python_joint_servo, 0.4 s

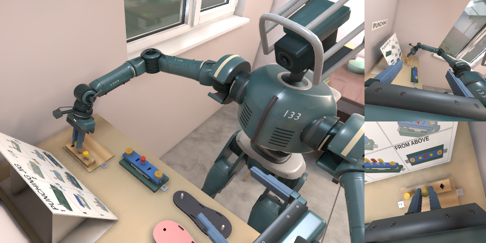R joints 78 71 -86 75 -90 60 -3, 541 -501 79, 36 5 -93, 12 -99 -1, 18. L joints 72 31 -25 77 -54 89 -28, 497 122 443, -13 -98 -18, -96 8 27, 110. Torso joints 366. Base. Camera 722 197 782, -56 -51 -66, -73 68 9
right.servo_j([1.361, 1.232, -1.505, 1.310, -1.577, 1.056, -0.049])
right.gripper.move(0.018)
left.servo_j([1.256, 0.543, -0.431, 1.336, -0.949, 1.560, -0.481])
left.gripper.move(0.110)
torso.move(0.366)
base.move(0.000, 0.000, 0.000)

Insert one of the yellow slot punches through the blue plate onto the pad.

right.servo_j([1.496, 1.265, -1.468, 1.482, -1.753, 1.269, 0.458])
right.gripper.move(0.000)
